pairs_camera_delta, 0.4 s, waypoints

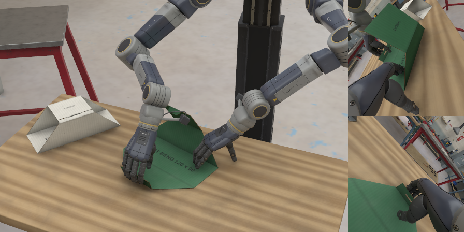R -89 169 1596, -5 79 61, -36 56 -75, 53, tips 15 13 125, 21 82 125, 4 81 125, -12 81 122, -28 84 109. L 130 136 1666, 3 83 56, 100 -6 4, 96, tips 15 12 123, 22 -106 124, 4 -106 125, -13 -107 122, -28 -104 102. Base. Camera 1071, -2 -83 -56

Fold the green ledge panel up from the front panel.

R: position x=+14 y=-11 z=+11 rotation rx=+6.7 ry=+1.1 rz=-2.4 grip=+1 thumb thumb_x=+0 thumb_y=-1 thumb_z=+0 index index_x=+0 index_y=-2 index_z=+0 middle middle_x=+0 middle_y=+1 middle_z=+0 ring ring_x=+0 ring_y=+1 ring_z=+0 little little_x=+0 little_y=+1 little_z=+0 | L: position x=+5 y=+9 z=+7 rotation rx=+0.7 ry=+1.7 rz=-2.7 thumb thumb_x=+0 thumb_y=+0 thumb_z=+0 index index_x=+0 index_y=+0 index_z=+0 middle middle_x=-2 middle_y=+2 middle_z=+2 ring ring_x=+0 ring_y=+0 ring_z=+0 little little_x=+0 little_y=+0 little_z=+0 | base forward=+0 left=+0 turn_left=+0.0
